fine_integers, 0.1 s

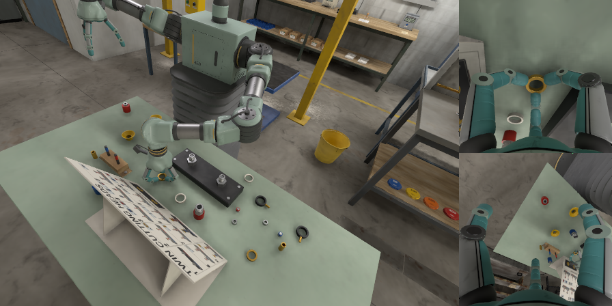R 346 -350 310, 0 0 -100, 0 100 0, 142, tips 0 -82 147, 71 41 147, -71 41 147. L 538 121 2, 0 0 -100, -77 -64 0, 28, tips 0 23 131, 18 -11 131, -19 -11 131. Base. Camera 884 527 685, -65 -28 -71, -51 85 13
34577,-34999,31003,11,31412,-43,14210,0,-8183,14668,7069,4079,14675,-7070,4081,14674,53799,12127,213,28401,-13326,-9,2781,0,2297,13124,1848,-1063,13104,-1862,-1059,13083,0,0,0

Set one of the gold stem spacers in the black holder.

34529,-35008,31020,12,31406,-40,14210,0,-8180,14669,7068,4079,14675,-7068,4079,14675,52406,12333,3885,28405,-13314,-5,1304,0,1723,12846,982,-614,12638,-1039,-620,12621,0,1,0
